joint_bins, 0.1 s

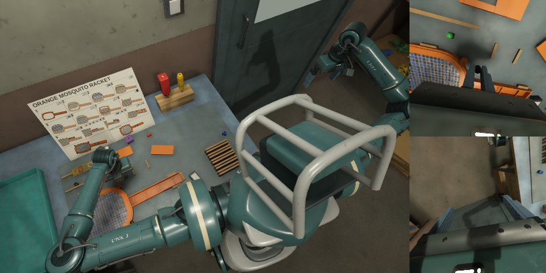R joints 126 74 -99 102 -74 113 -149, 382 -398 325, 0 0 -100, 0 100 0, 110. L joints 64 95 -78 115 -94 76 31, 325 451 80, 0 0 -100, 17 -98 0, 14. Torso joints 379. Base. Camera -31 244 989, 42 -17 -89, -32 -95 3

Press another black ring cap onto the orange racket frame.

128 128 128 128 128 128 128 255 125 130 125 124 128 122 123 0 128 128 128 128
